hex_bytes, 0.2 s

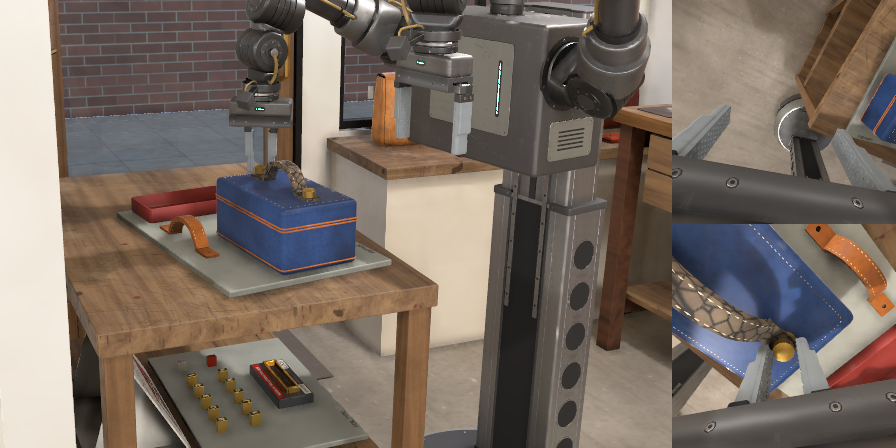R -127 436 1738, 0 100 0, -100 0 3, 27. L 140 295 1354, 0 100 0, -59 0 81, 110. Base. Camera 586, 1 30 95, 100 -2 0

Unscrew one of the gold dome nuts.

7F87F57FF7FF802632DFC800800800800800800000800800800
